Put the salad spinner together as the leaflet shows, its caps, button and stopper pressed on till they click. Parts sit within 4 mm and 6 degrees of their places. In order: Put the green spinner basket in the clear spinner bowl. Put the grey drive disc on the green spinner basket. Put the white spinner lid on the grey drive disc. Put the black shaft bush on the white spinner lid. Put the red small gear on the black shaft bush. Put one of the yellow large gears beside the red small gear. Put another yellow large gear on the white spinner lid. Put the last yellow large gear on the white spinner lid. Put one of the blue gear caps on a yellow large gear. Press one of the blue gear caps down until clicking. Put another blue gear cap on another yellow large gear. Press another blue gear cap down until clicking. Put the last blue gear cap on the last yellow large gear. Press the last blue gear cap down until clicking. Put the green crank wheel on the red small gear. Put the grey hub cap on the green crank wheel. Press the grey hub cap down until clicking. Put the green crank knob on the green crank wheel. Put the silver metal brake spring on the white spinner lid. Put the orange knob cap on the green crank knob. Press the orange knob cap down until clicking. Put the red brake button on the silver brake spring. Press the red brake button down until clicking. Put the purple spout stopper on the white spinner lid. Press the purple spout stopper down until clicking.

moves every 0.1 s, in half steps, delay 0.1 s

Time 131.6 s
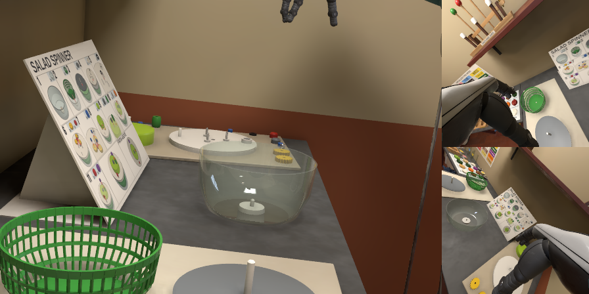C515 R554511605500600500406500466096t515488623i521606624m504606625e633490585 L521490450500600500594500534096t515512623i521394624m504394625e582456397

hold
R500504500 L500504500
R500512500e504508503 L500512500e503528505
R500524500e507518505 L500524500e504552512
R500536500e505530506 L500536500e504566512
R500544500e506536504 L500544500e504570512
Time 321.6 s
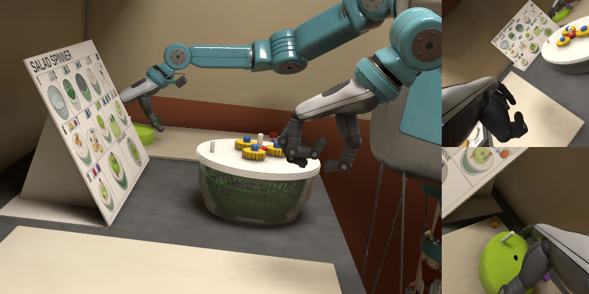C515 R454592627499600500402499478096t515471613i521623614m504622615e548534639 L537557449500600500597500475010t518471607i518435608m507456574e628529447

Rt500503503i500487508m500487507
Rt500496497i500498500m500500499
Rt500502500i500497500m500501498
Rt500510503i499495500m500501497
Rt500512505i499494502m500496500
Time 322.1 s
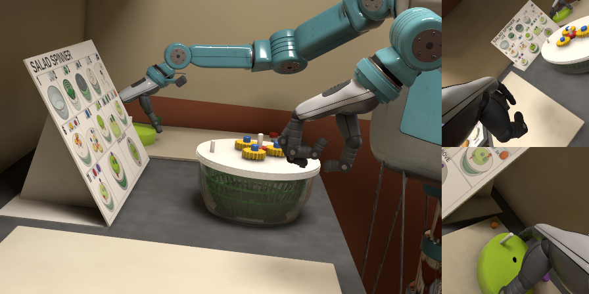C515 R454592627499600500402499478096t515473615i521612621m504612622e548534639 L537557449500600500597500475010t518471607i518435608m507456574e628529447

Rt500512505i499489504m500492503
Rt500512504i500487505m500491503
Rt500513504m500491503
hold
Rt498513504
Re500522482
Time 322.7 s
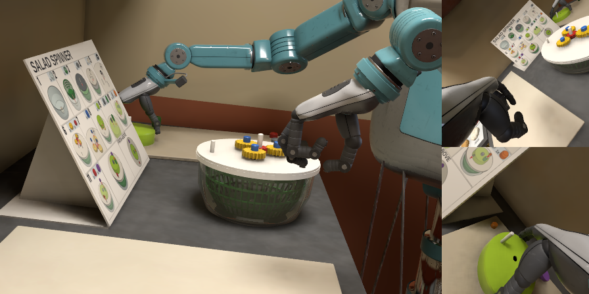C515 R454592627499600500402499478096t516478618i521613620m504612622e548534639 L537557449500600500597500475010t518471607i518435608m507456574e628529447

Re503546461
R498502501e500554446
Re496550439
Re492544435
Rm501491503e487536430
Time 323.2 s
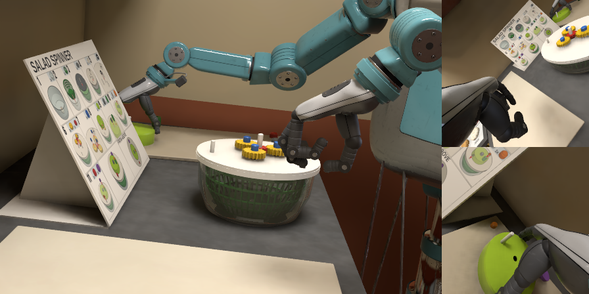C515 R454592627499600499402499478096t516479618i521613620m504613622e548544629 L537557449500600500597500475010t518471607i518435608m507456574e628529447

Re482528428
R500502500502502499500e478518426
Re480510443
hold
hold
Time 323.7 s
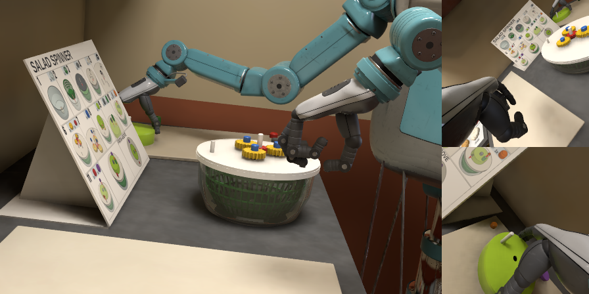C515 R454592627499600499402499479096t515479618i522613620m504613622e544550612 L537557448500600500597500475010t518471607i518435608m507456574e628529447

hold
R500490500
R500476500499500498500
R500454500
R500436500
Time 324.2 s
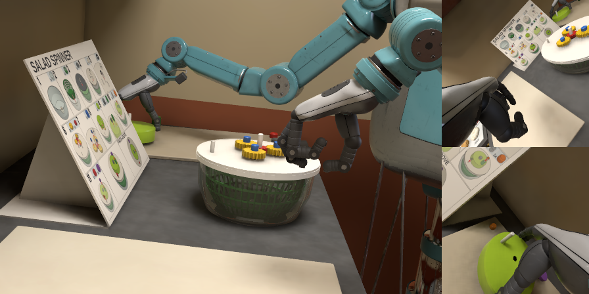C515 R454589627500600500402500479096t515479618i522613620m504613623e544550611 L537557449500600500597500475010t518471607i518435608m507456574e628530447

R504416494
R507400487500498500500
R515394477e485486496
R523400466500496500500e486490489
R532410453
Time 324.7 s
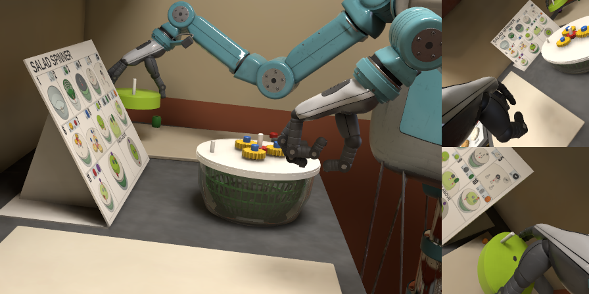C515 R456565623499600500402499478096t515479618i522613620m505613623e541547612 L537557449500600500597500475010t518471607i518435608m507456574e628529447

R540420442
R546430432499498498500
R550440426499496498500
R554450419
R556456416498496501500
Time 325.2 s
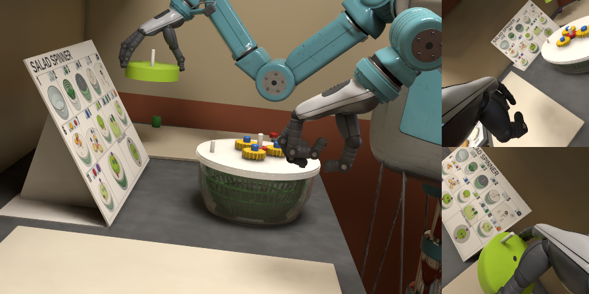C515 R468547607499600500403499475096t515479618i522613620m505613623e540548608 L537557449500600500597500475010t518471607i518435608m507456574e628529447

R557462413
R557466413e508502521
R558472411499496498500e509488567
R561478411e502474580
R562482409497496499500e492466560
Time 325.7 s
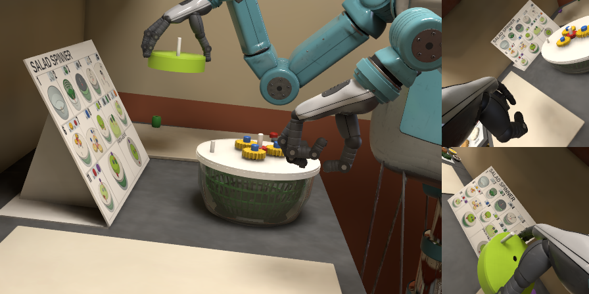C515 R482538585498600501404499473096t515479618i522613620m505613623e541549609 L537557449500600500597500475010t518471607i518435608m507456574e628529447

R561484407497496499500e482460545
R563488406497494499500e472454530
R562492409e463448516
R562494409496496497500e456444502
R563498408e453442488
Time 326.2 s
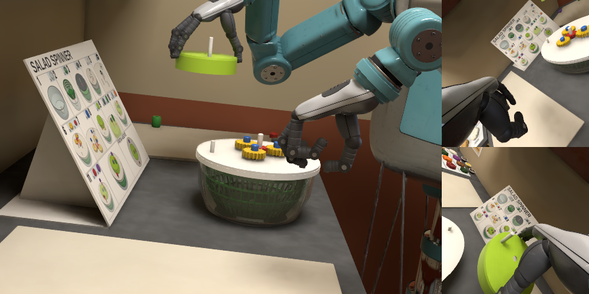C515 R498534562498600500405498470096t515479618i522613620m505613623e536538619 L537557449500600500597500475010t518471607i518435608m507456574e628529447

R563504408499496498500e453442472
R562508409499496498500e452444457
R562514409e454450445
R560524410497496499500e462460434
R557536413e474480430
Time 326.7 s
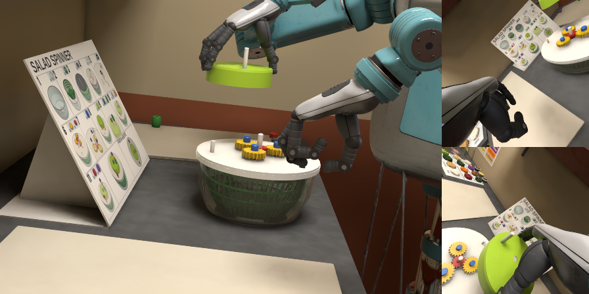C515 R513536541499600500405499468096t515479618i522613620m505613623e524524611 L537557449500600500597500475010t518471607i518435608m507456574e628529447

R551548423e487498430
R538556443499496498500i499489504m500490502e495502455
R526558462e496496482
R513548482e496492500
R506536495497498499500e501498506
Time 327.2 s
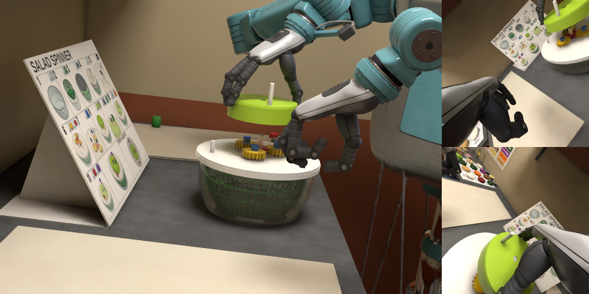C515 R525549523499600500406499466096t515479618i522613620m504613623e520521597 L537557449500600500597500475010t518471607i518435608m507456574e628529447

R502518499e502502508
R500506500500498500500
hold
R500500500
hold
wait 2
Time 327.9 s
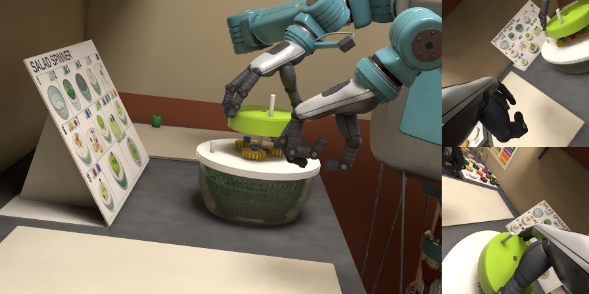C515 R525553523499600499407499464096t515479618i522613620m504613623e520521598 L537557449500600500597500475010t518471607i518435608m507456574e628529447

R500500500
R500502500
R500506500501500502500
R500506500501498502500
R502506499501498502500
R500508500
R500512500
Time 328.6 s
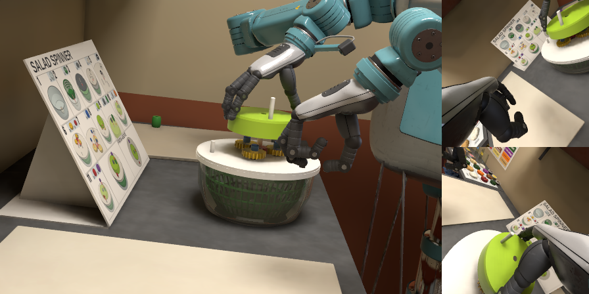C515 R525554523498600500407498464096t515479618i522613620m504613623e520522598 L537557449500600500597500475010t518471607i518435608m507456574e628529447

R500512500
R500512500
R500510500
R500510500
R500510500t498513504m501490502
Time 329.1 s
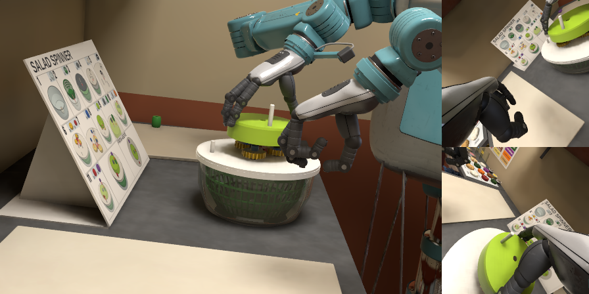C515 R525557523497600500407498464096t515479618i522613620m504613623e521523598 L537557449500600500597500475010t518471607i518435608m507456574e628529447

R500512500
R500512500
R500512500
R500510500
R500510500
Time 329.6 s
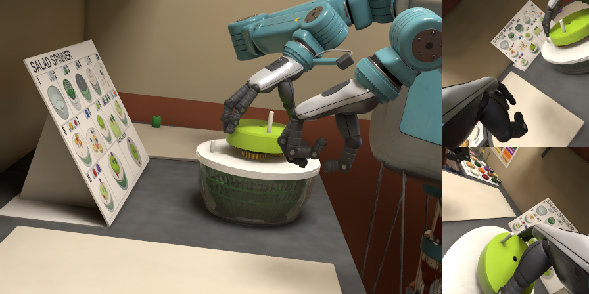C515 R525561523498600500407498464096t515479618i522613620m505613623e522525599 L537557449500600500597500475010t518471607i518435608m507456574e628529447

R500510500
R500512500
R500512500
R500512500
R500510500
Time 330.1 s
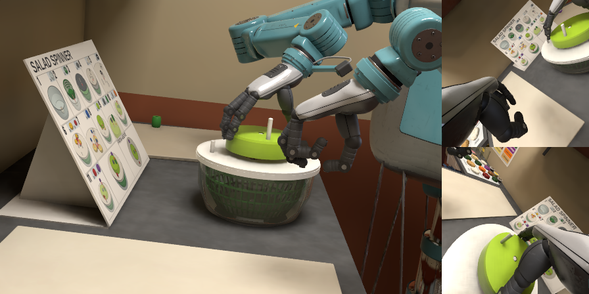C515 R525563523498600500407498464096t515479618i522613620m505613623e522526599 L537557449500600500597500475010t518471607i518435608m507456574e628529447

R500508500
hold
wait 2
R502500499t500508503i499495502m500495501
R500502500t501500500i500500501m500500501
Rt500499499i500501499m500501499
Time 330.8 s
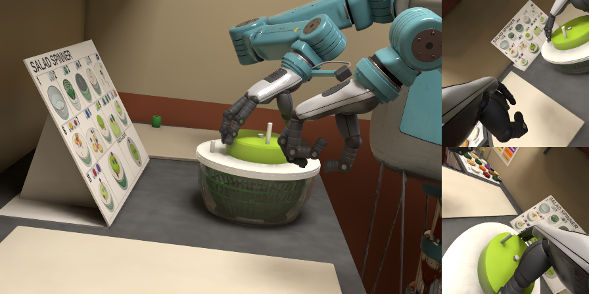C515 R525565523497600500407498464096t515478618i522613620m504613623e523527600 L537557449500600500597500475010t518471607i518435608m507456574e628529447

Rt498498499i500501499m500501499
Rt499498498i500500498m500502498
R503500501t501497498i500503497m500503498
R501492502t500492494i500509491m500509493
R500480500t500494496i500508493m500507494
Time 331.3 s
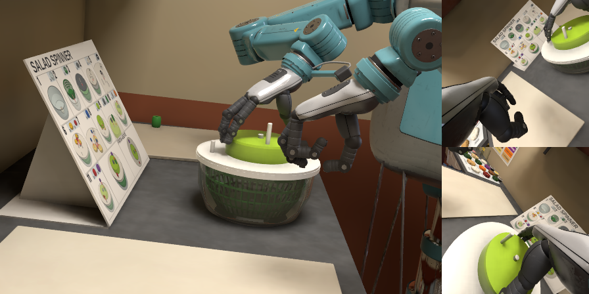C515 R525565523497600500407498464096t515474615i522616618m504617620e523527600 L537557449500600500597500475010t518471607i518435608m507456574e628529447

R499466498t500499499i500505497
R499456498t500502501i499501500e488478490
R500448500i499499501
R500446500
R502464499
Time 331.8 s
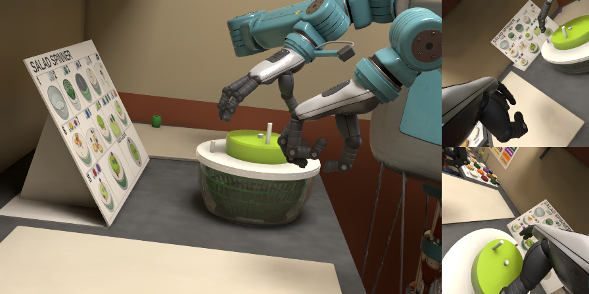C515 R525555523497600500407498464096t515471613i521622614m504623615e521523598 L537557449500600500597500475010t518471607i518435608m507456574e628530447

R500486500
hold
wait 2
Ri500499501m500498500
Rt500504503i498495504m499485503
Rt502508506i496490507m500445495
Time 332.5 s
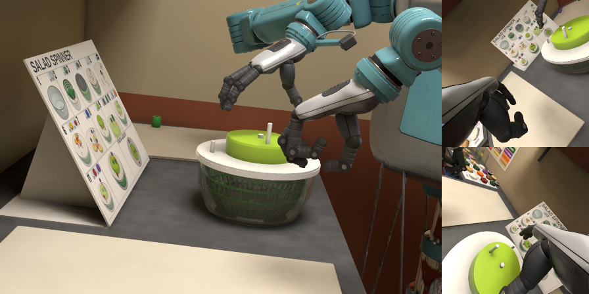C515 R525552523497600500407498464096t515471613i521622614m504622615e520521597 L537557449500600500597500475010t518471607i518435608m507456574e628529447

Rt501513508i495486508m501430474
Rt500513507i496488506m502443461
Rt501509504
Rt499505502
Rm500498493
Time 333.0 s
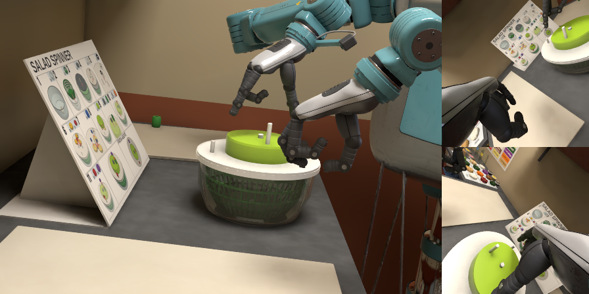C515 R525552523497600500407498464075t516486622i515607623m506546583e520521597 L537557449500600500597500475010t518471607i518435608m507456574e628529447

Rm500499494
hold
hold
hold
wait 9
R485502514t500508501i500490502
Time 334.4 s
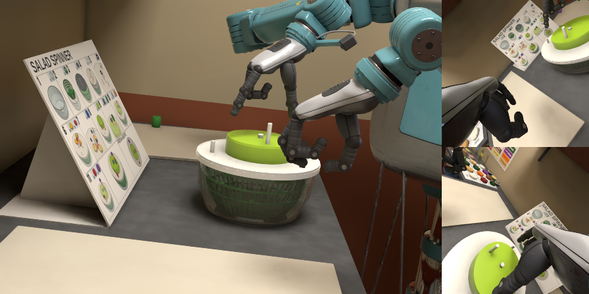C515 R525552523497600500407498464072t515488623i515606623m506544574e520521597 L537557449500600500597500475010t518471607i518435608m507456574e628529447

R466502530500502500500t500514501i500484502
R445504550t500515500i500483496
R432506565500502500500t500512494i500487490
R425508578500504500500t500512488i501488483
R426510584t501511484i501490487
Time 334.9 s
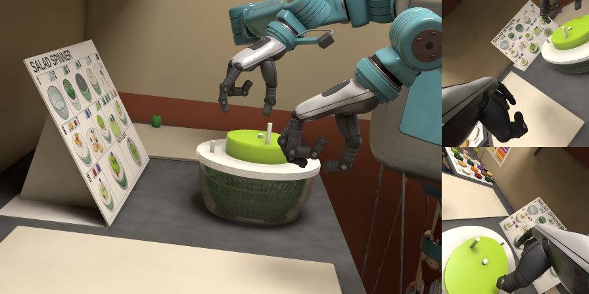C515 R515553532498600500406498465045t515504623i515585620m506544574e521517611 L537557449500600500597500475010t518471607i518435608m507456574e628529447

R429510590500502500500t501510488i501491493
R433510594500502500500i500497498
R439510598500504500500i500497499
R445512599t500504499i500498500
R451512603500504500500t500502499i500497499
